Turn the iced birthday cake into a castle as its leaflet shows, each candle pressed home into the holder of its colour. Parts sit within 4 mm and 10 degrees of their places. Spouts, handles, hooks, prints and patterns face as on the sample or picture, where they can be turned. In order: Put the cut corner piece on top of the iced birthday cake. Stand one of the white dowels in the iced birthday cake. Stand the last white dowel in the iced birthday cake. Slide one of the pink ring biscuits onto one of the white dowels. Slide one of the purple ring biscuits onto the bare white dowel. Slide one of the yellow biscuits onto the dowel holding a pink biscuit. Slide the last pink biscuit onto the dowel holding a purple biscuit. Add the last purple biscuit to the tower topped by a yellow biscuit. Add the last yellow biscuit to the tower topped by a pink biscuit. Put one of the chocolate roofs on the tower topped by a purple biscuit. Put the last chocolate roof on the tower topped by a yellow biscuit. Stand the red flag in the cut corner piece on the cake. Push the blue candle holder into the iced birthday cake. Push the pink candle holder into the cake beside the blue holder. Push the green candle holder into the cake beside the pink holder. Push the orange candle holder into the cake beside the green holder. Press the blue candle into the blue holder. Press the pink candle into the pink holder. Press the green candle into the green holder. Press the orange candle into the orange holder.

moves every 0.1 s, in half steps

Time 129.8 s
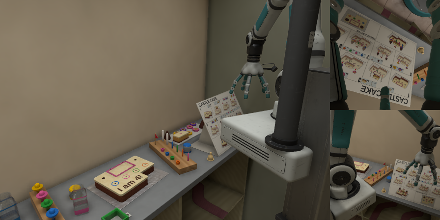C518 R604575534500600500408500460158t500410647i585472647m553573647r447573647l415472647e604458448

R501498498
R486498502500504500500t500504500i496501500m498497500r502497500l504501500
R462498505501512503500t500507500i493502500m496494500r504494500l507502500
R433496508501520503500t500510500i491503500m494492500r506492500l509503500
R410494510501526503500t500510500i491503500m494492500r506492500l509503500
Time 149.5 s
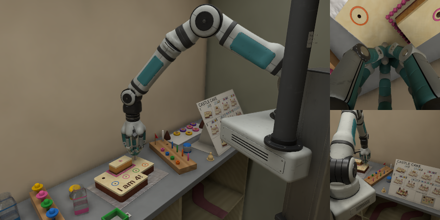C518 R465628482500600500428500570005t500490647i510497647m506508647r494509646l490497647e535495455

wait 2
R504500497t500512493i484504490m490485489r510487490l516505490
R504498497t500504498i494502497m496495497r503496497l506502497
Rt500499500i501500500m501500500r500501500l499500500
hold
Rt500499499m500500499r500500499
R504494500i500500499m500500499r500500499l500500499
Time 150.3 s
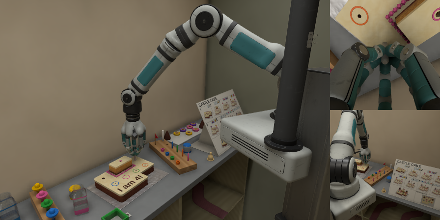C518 R465628482500600500428500570009t500488647i512497647m507510648r493511647l488496647e535495455

R504472500500498500500t500497499i502499499m502502499r498502499l498499499
R508446506t500494500i507498499m504506499r496505500l494498499
R519430528500498500500t500491500i511496499m506508499r494508500l490497499
R534432553500496500500t500491500m505508500r495508500l491497500
R544456576500494500500t500495500i506498500m503505500r497504500
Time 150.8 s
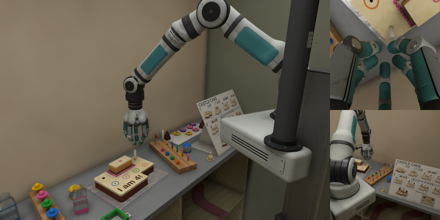C518 R468615488500600500426500568026t500479646i521493646m512517646r488517646l480494646e542487456

R553482590i502499501
R555498595500496500500
R555506595500494500500
R555510595
R556510593502496501500
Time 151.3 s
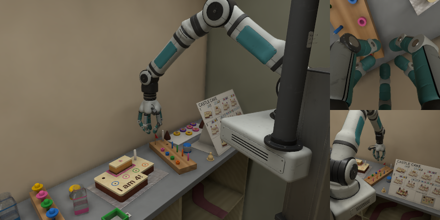C518 R483614514500600499424500565031t500477647i523492647m514519646r486519646l477493646e549487469

R557510594502496501500
R555510591501496498500
R542514571501496498500
R530518547
R515510523
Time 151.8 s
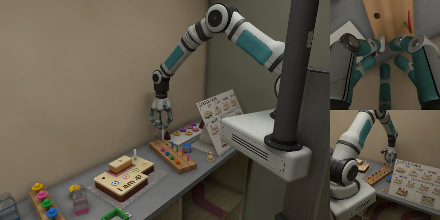C518 R495618535500600500421500562031t500477647i523492647m514519646r486519646l477493646e553492479

R506502505
hold
hold
R503512499t500502500i498501500m500499501l501500500
R503528499t500505500i495502500m498497501r502497501l504501500
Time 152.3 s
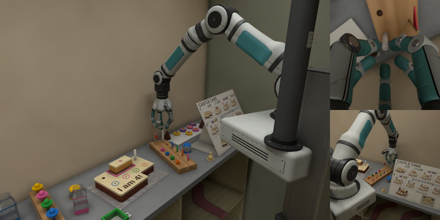C518 R495620536500600500421500562030t500477647i522493647m514519646r486519646l477493646e552493480

R501536498t500505500i495502500m498496500
R501534498t500505500i494502500m497495500r503496500l504501500
R503522499t500505500i494502500m497495500r503495500l505501500
R503510499t500505500i494502500m497496500r503495500l504501500
R503502499t500505500i494502500m496495500r503496500l505502500
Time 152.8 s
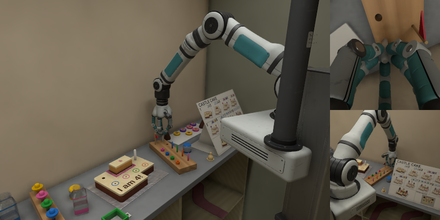C518 R495628536500600500421500562016t500485647i515495647m510513647r490513647l483494647e550498482

Rt500505500i494502499m496495499r504495499l505502500
Rt500505500i494502499m496495499r504495499l505502500
Rt500505500i493502501m496495500r502497500l505502500
Rt500500499i499500499m499499499r500500499l506502499
Rt500504497i494502496m497495497r504495497l505501497
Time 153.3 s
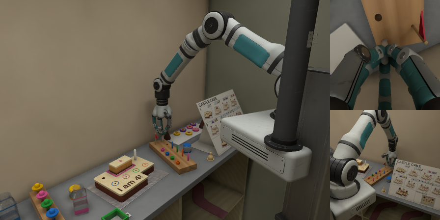C518 R495628536500600500421500562009t500489648i510497649m507510648r492511648l488496648e550498482

Rt500510494i486505490m492488491r509488491l513504492
R503494499t500516491i479507485m488482486r513482486l519506486
R503476499t500517490i477508483m486481484r514481485l521507485
R503454499i477507484
R504428497t500515491
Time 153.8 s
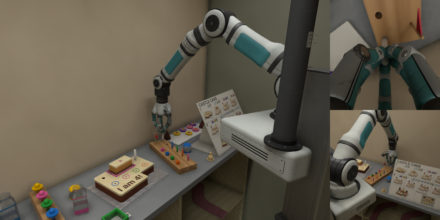C518 R495623536500600500421500562005t500491646i509498647m506509647r493510647l489497646e552495481

R503410495
R491404482
R479412462
R463438436
R450466418
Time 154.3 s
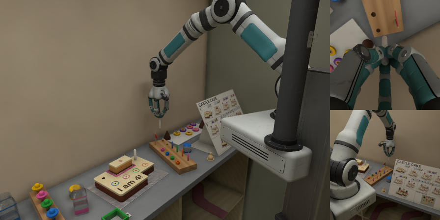C518 R490601528500600500421500562005t500491647i509497647m506509647r493510647l489497646e556483471

R443488408
R444500407
R444506407
R443508408499498502500
R443508408
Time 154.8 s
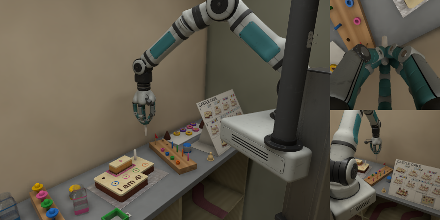C518 R474601503500600500421500561005t500491647i509497647m506509647r493510647l489497646e549483461

R444508407
R443508406
R443508406
R444506407
R443506408
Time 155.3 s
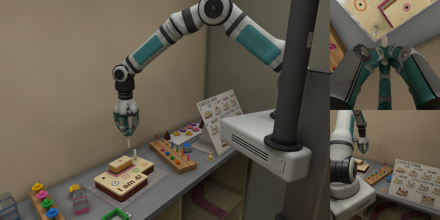C518 R457604477500600500421500561005t500491647i509497647m506509647r493510647l489497646e540487450

R443506408
R444508407
R444512407r514482485l519507486
R448516413
R461524435
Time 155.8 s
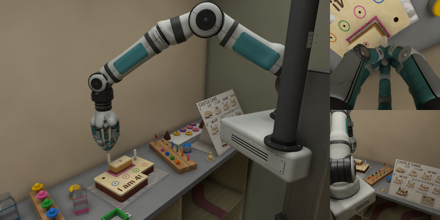C518 R441607452500600500421500561005t500491646i509498647m506509647r493510647l489497646e531496440

R477530461
R493520483
hold
R503496499
hold
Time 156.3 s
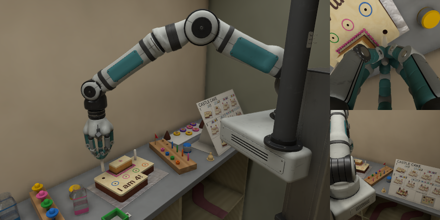C518 R438612447500600500421500561005t500491646i509498647m506509647r493510647l489497646e528500438

R503500499
R501510498
R501520498
R501524498
R503524499
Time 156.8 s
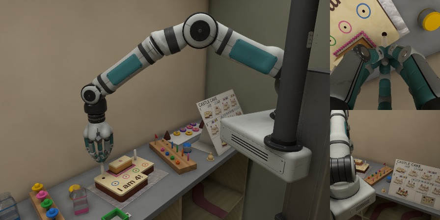C518 R438616447500600500421500561005t500491646i509498647m506509647r493510647l489497646e526503438

R503522499
R503522499
R504524500
R504524500
R505528498
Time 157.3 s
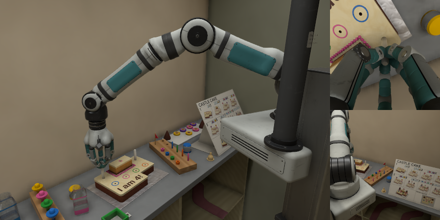C518 R437622447500600500421500561005t500491646i509497647m506509647r493510647l489497646e525506438

R505532498
R505528498
R504520500
hold
hold
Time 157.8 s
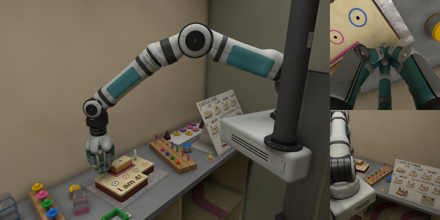C518 R438628447500600500421500561005t500491646i509498647m506509647r493510647l489497646e523509438

hold
R504500500t500508496i488504493m492490493r508491494l510504494
R504498500t500499500i499500500m500499500r500499500l501500500
Ri501500500m500501500r500501500l499500500
Rm500500499r500500499
Rt500500499i500500499m500500499r500500499l500500499
R504494500500502500500t500499499i501500499m500501499r499501499l499500499
R504474500t500495499i505498499m503504499r497504499l496499499
